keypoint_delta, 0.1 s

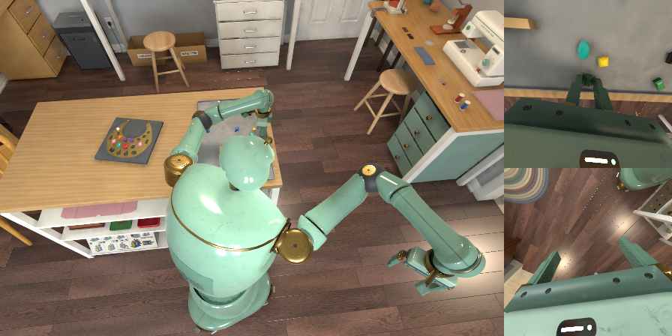R 475 816 156, 0 100 0, -83 0 56, 110. L 54 988 861, 2 100 1, 7 -1 100, 23. Base. Camera 1009, 0 84 54, 100 0 0

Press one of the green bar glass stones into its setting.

R500500500 L500502500500499500500499500 B500500500
